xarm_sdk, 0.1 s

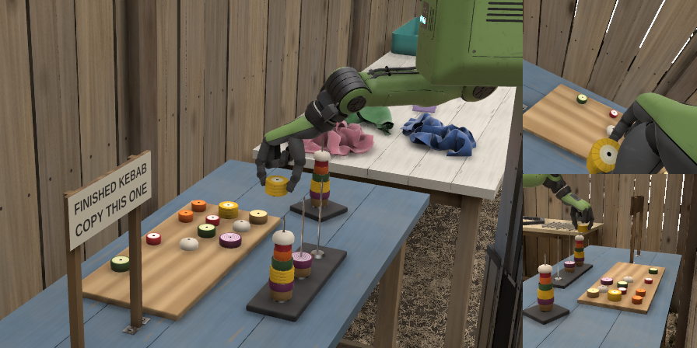R 317 -268 209, 13 15 -98, 88 -48 4, 24, tips 15 19 125, 14 73 125, 7 43 64, -10 42 57. Base. Camera 485 1280 802, -8 -93 -35, -100 8 3
arm.set_servo_cartesian([317.2, -267.7, 209.0, 177.8, -11.2, 61.7])
arm.set_gripper_position(212)
arm.move_thumb(15.2, 19.1, 124.5)
arm.move_index(14.4, 72.6, 125.1)
arm.move_middle(6.6, 43.4, 63.7)
arm.move_ring(-10.4, 42.5, 56.5)
base.move(0.0, 0.0, 0.0)

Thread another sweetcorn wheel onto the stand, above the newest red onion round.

arm.set_servo_cartesian([281.8, -261.3, 221.6, 179.1, -11.8, 67.1])
arm.set_gripper_position(82)
arm.move_thumb(15.4, 27.5, 122.8)
arm.move_index(15.8, 64.5, 123.9)
arm.move_middle(6.6, 44.4, 63.0)
arm.move_ring(-10.4, 43.3, 55.6)
base.move(-0.2, 0.0, 0.0)
